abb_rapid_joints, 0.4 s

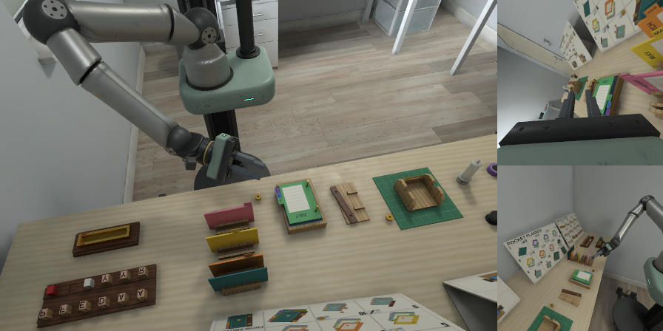R joints -118 -62 -132 133 -91 -39 -128, 478 92 145, 49 86 -17, 43 -40 -81, 20. Torso joints 531. Base. Camera 911 45 717, -62 4 -78, 15 99 -8
MoveAbsJ [-118.4,-62.5,-131.8,133.2,-90.8,-38.6,-128.2], vmax, fine, tool0;
g_MoveTo 20.0;
Set_torso [531.3];
Set_base [0.0,0.0,0.0];

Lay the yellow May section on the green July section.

MoveAbsJ [-121.3,-58.2,-133.9,114.8,-129.4,-45.8,-108.2], vmax, fine, tool0;
Set_base [0.0,-0.1,0.0];
